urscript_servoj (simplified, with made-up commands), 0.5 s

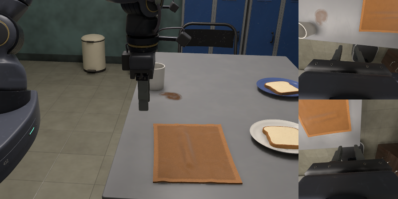R joints -33 45 2 85 -21 62 45, 466 34 211, 3 0 -100, 2 -100 0, 38. L joints 15 19 -3 97 -21 58 -7, 439 377 218, 2 0 -100, 2 -100 0, 37. Torso joints 487. Camera 531 -668 532, -7 91 -41, 100 8 1
right: servoj([-0.5696, 0.7842, 0.0265, 1.4865, -0.3737, 1.0765, 0.7782])
right: rq_move(168)
left: servoj([0.2681, 0.3248, -0.0443, 1.6909, -0.3726, 1.0205, -0.1143])
left: rq_move(168)
set_torso([0.487])

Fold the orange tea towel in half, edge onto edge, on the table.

right: servoj([-0.5373, 0.8771, -0.0040, 1.5092, -0.4173, 0.9263, 0.7682])
left: servoj([0.0353, 0.5914, -0.0155, 1.5633, -0.4169, 0.9622, 0.2181])
